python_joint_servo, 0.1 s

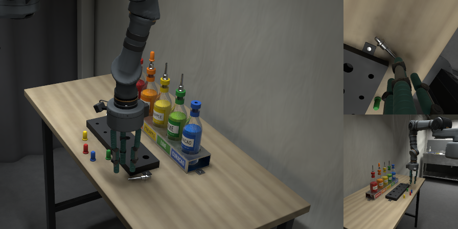R joints 19 16 77 116 4 -16 -10, 434 -209 53, 1 -1 -100, -36 -93 1, 37. Torso joints 933. Camera -137 -1221 883, 51 71 -49, 84 -54 9
arm.servo_j([0.332, 0.276, 1.336, 2.026, 0.076, -0.273, -0.181])
arm.gripper.move(0.037)
torso.move(0.933)

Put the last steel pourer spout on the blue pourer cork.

arm.servo_j([0.335, 0.272, 1.244, 1.994, 0.051, -0.127, -0.130])
arm.gripper.move(0.068)
